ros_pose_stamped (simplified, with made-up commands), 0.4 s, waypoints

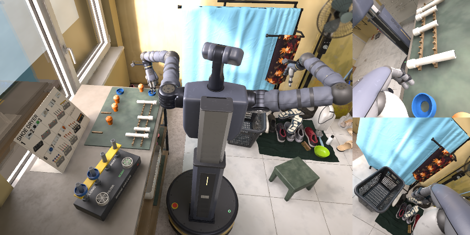R 412 -460 261, 0 0 -100, 100 0 0, 96, tips 15 -12 123, 21 106 124, 4 106 125, -13 107 122, -28 104 102. L 500 422 67, 0 -1 -100, 86 51 0, 68, tips 15 -5 125, 23 -88 125, 6 -88 125, -10 -40 66, -21 -39 60. Base. Camera -861 75 1113, 71 9 -70, 11 -99 -1
right_pose: {position: {x: 0.4116, y: -0.4599, z: 0.2613}, orientation: {x: -0.707, y: -0.707, z: 0.000, w: 0.000}}
right_gripper: {position: 0.0960}
right_thumb: {thumb_x: 0.0149, thumb_y: -0.0120, thumb_z: 0.1231}
right_index: {index_x: 0.0211, index_y: 0.1056, index_z: 0.1242}
right_middle: {middle_x: 0.0039, middle_y: 0.1063, middle_z: 0.1253}
right_ring: {ring_x: -0.0126, ring_y: 0.1067, ring_z: 0.1216}
right_little: {little_x: -0.0282, little_y: 0.1044, little_z: 0.1022}
left_pose: {position: {x: 0.5004, y: 0.4219, z: 0.0672}, orientation: {x: 0.497, y: 0.868, z: -0.002, w: 0.002}}
left_gripper: {position: 0.0684}
left_thumb: {thumb_x: 0.0152, thumb_y: -0.0049, thumb_z: 0.1245}
left_index: {index_x: 0.0234, index_y: -0.0882, index_z: 0.1253}
left_middle: {middle_x: 0.0064, middle_y: -0.0884, middle_z: 0.1254}
left_ring: {ring_x: -0.0098, ring_y: -0.0401, ring_z: 0.0658}
left_little: {little_x: -0.0211, little_y: -0.0388, little_z: 0.0597}
base: {forward: 0.0000, left: 0.0000, turn_left: 0.000}

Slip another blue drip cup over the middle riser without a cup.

right_pose: {position: {x: 0.4111, y: -0.4603, z: 0.2625}, orientation: {x: -0.707, y: -0.707, z: 0.000, w: 0.000}}
left_pose: {position: {x: 0.5040, y: 0.4207, z: 0.0609}, orientation: {x: 0.498, y: 0.867, z: -0.001, w: 0.004}}
left_gripper: {position: 0.0682}
left_thumb: {thumb_x: 0.0152, thumb_y: -0.0048, thumb_z: 0.1245}
left_index: {index_x: 0.0234, index_y: -0.0884, index_z: 0.1253}
left_middle: {middle_x: 0.0064, middle_y: -0.0886, middle_z: 0.1254}
left_ring: {ring_x: -0.0099, ring_y: -0.0404, ring_z: 0.0656}
left_little: {little_x: -0.0208, little_y: -0.0387, little_z: 0.0598}
base: {forward: 0.0002, left: 0.0000, turn_left: 0.000}
